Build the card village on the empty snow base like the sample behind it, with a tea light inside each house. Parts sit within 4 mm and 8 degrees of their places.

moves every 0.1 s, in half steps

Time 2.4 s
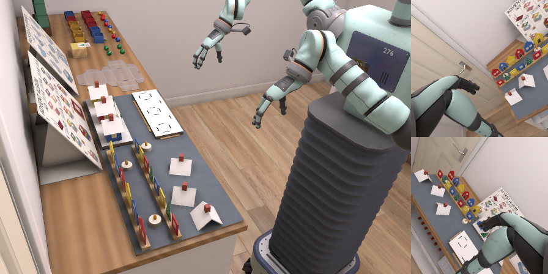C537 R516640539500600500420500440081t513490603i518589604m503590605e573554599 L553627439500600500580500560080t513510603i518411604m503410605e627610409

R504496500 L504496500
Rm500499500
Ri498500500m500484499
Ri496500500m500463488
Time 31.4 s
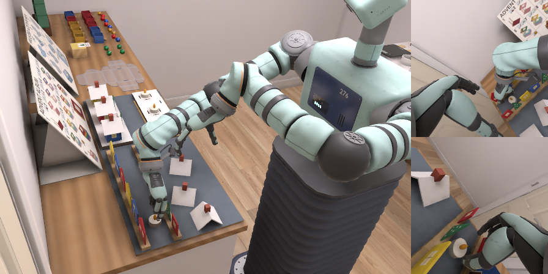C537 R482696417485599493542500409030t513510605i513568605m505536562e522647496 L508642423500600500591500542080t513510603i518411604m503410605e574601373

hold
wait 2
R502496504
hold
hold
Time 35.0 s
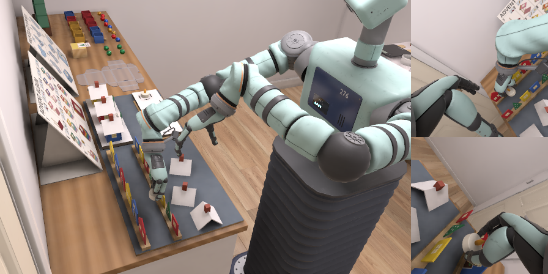C537 R482685424483598494537501407018t513518605i513560605m505536555e519647507 L508642423500600500591500542080t513510603i518411604m503410605e574601373

R498450594498520498500
R498462602500520498500m500501499
R498472604500520498500
R498478604500520500500
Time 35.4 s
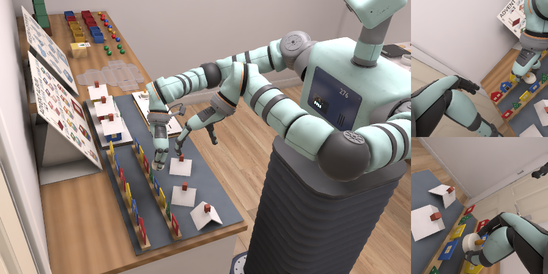C537 R481677448483598496521500402018t513518605i513560605m505537553e517648531 L508642423500600500591500542080t513510603i518411604m503410605e574601373

R498484604500520500500
R495488606500520498500
R495492608502520498500
R497496606502522498500
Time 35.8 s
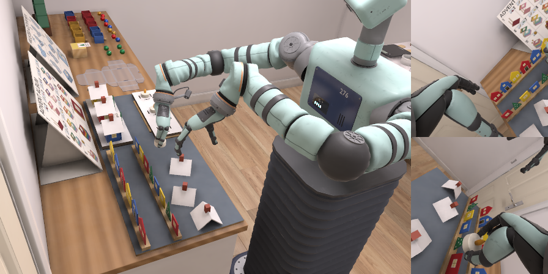C537 R480675469482598498507500400018t513518605i513560605m505537553e522646552 L508642423500600500591500542080t513510603i518411604m503410605e574601373

R497500606500522498500
R495504606500520500500
R495508606502520500500
R498510604502520500500
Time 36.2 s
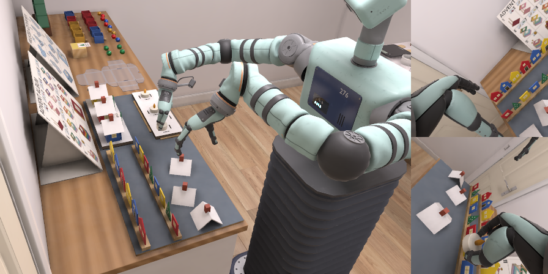C537 R479676493482598501491500400018t513518605i513560605m505537553e532642571 L508642424500600500591500542080t513510603i518411604m503410605e574602373

R498516602500520500500e553488560
R498522600500520500500e554492552
R498532598502522500500e552494546
R498542592502520500500e549502536
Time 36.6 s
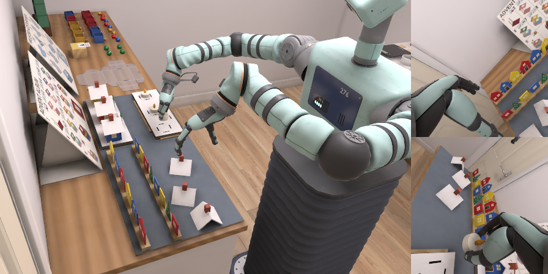C537 R478682515483598504475499403018t513518605i513560605m505537553e544639584 L508642424500600500591500542080t513510603i518411604m503410605e574602373

R499552576502518500500
R500562556502514500500
R501562534
R503554514500502500500
